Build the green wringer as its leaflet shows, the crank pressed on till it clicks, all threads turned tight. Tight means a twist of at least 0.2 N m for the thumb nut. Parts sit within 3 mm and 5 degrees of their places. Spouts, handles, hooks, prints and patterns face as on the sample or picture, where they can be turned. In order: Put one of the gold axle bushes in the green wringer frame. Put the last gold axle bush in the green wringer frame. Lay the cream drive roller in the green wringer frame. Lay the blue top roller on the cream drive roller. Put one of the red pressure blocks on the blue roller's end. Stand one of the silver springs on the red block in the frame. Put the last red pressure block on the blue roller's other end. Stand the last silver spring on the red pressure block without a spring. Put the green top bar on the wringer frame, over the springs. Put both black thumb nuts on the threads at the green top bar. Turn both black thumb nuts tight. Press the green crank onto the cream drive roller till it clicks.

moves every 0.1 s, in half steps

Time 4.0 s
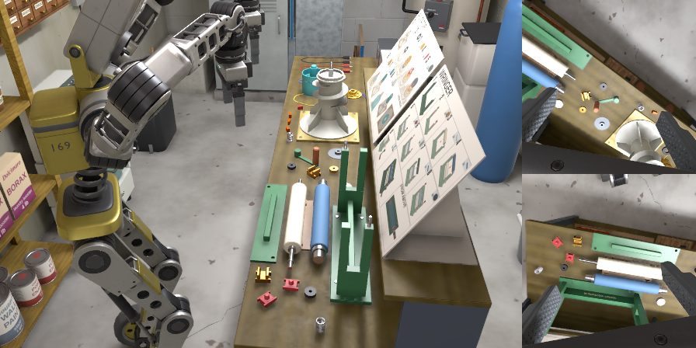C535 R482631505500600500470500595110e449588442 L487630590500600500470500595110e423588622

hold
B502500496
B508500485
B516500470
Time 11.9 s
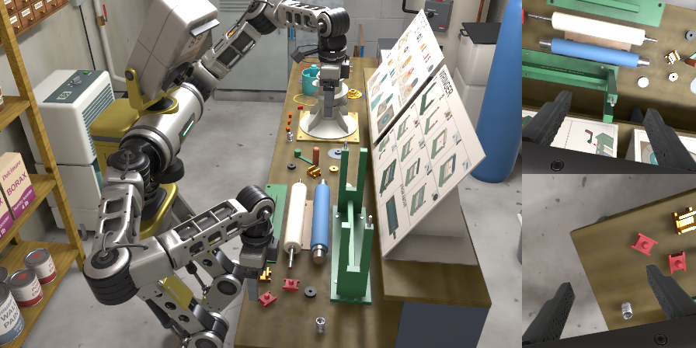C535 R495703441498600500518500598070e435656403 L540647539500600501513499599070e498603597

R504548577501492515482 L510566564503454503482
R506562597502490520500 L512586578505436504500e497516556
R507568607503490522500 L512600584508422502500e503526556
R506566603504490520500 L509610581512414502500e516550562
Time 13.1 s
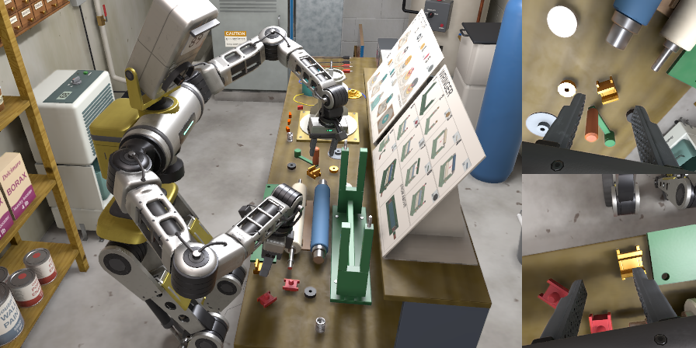C535 R497725476474597502506500600052e466670418 L540712584487598517403491477052e504636628

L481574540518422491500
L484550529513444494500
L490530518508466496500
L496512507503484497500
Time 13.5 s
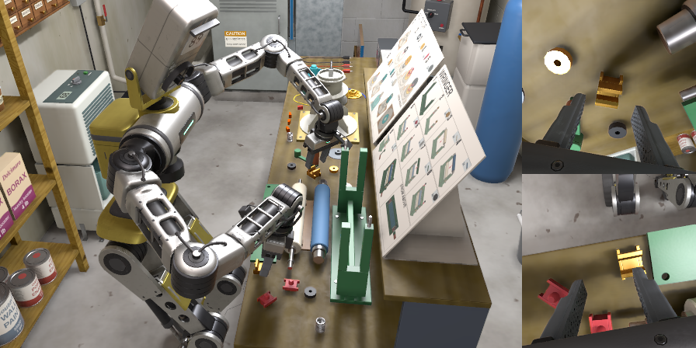C535 R497725476474597502506500600052e466670418 L536724590483597520422499438052e503643630

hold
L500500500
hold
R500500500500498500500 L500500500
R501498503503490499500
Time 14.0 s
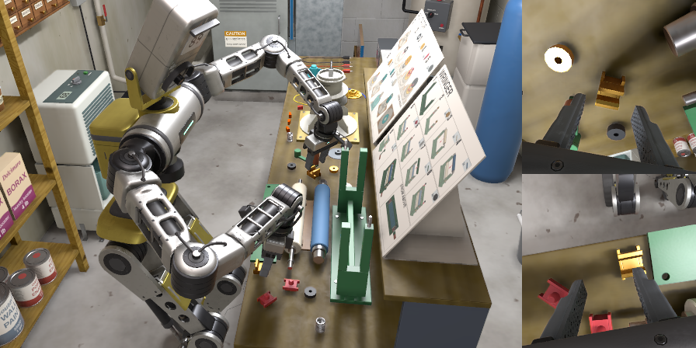C535 R497725476474597501505500600052e466670418 L536725591484597520423500436052e503643631

R500496506506476496500
R498492512509454490500
R498490514513434485500
R497492516514416483500
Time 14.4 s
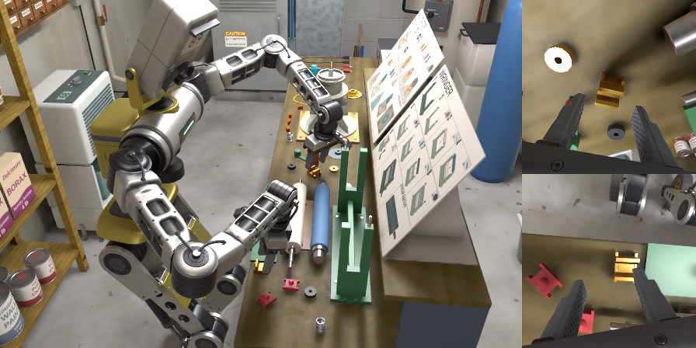C535 R497724477479598501480495598052e466669418 L536725591484597520423500436052e503643631

R498498514514404483500e499488496
R496502513513398485500
R496506513509400484500
R494510513507408485500
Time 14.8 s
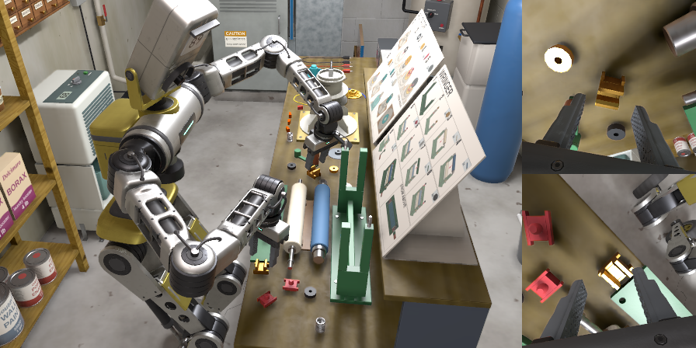C535 R496723481493600500415494553052e466668417 L536725591484597520423500436052e503643631

R494510513504420489500
R495508509502442492500
R496506507502464494500
hold
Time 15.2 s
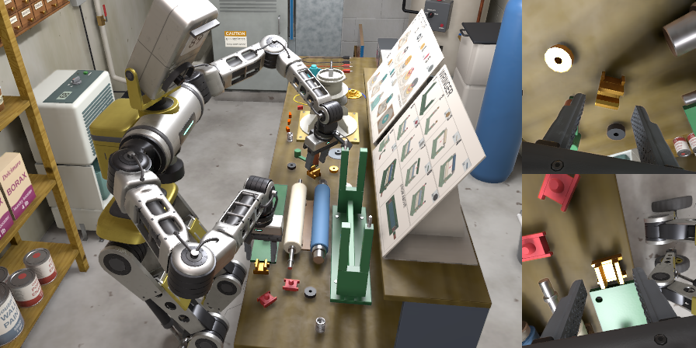C535 R495725483499600500401499512052e465668417 L536725591484597520423500436052e503643631

R500500500500496500500
hold
hold
R500508500
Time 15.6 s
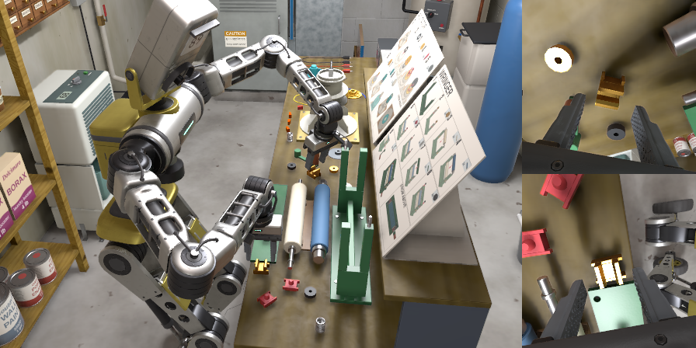C535 R495725483500600500400500508052e465668417 L536725591484597520423500436052e503643631

R500518500
R500532500
R500540500
R500536500
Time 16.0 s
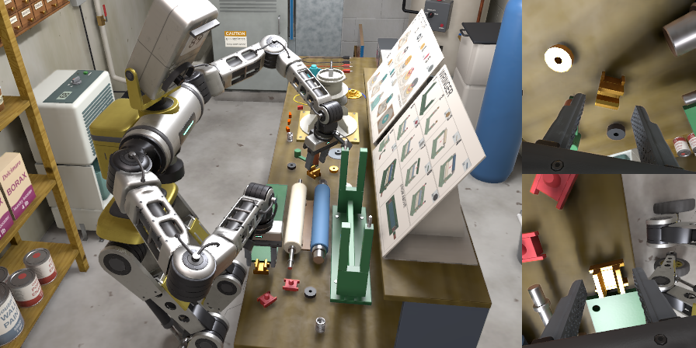C535 R495732483499600500400499508052e464671418 L536725591484597520423500436052e503643631

R500524500
R500512500
hold
hold
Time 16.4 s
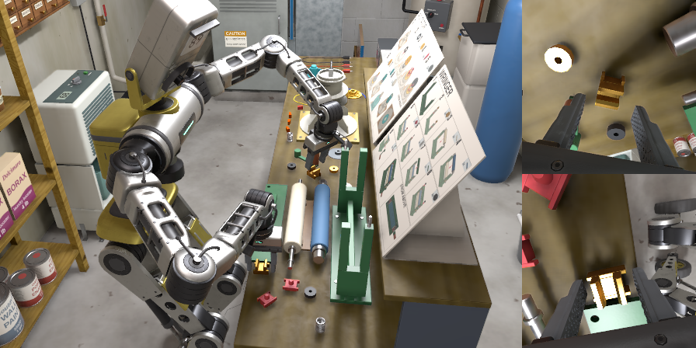C535 R495735483500600500400500508052e464673418 L536725591484597520423500436052e503643631

R500500500498500499473
hold
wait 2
R500498500
R500496500
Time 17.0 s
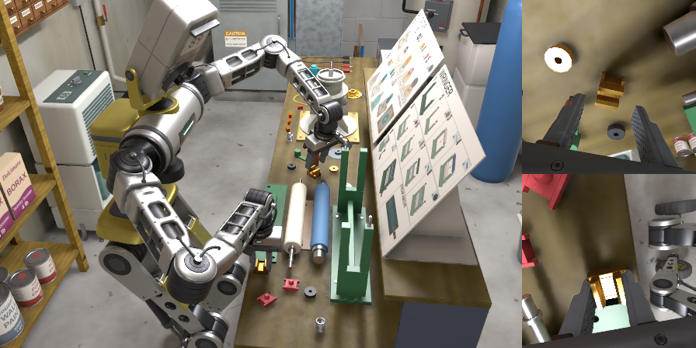C535 R495735483500600499400500508029e464673418 L536725591484597520423500436052e503643631

R500494500500498500500
R501486498500494500500
R501476496502486501500
R501470490502466501500
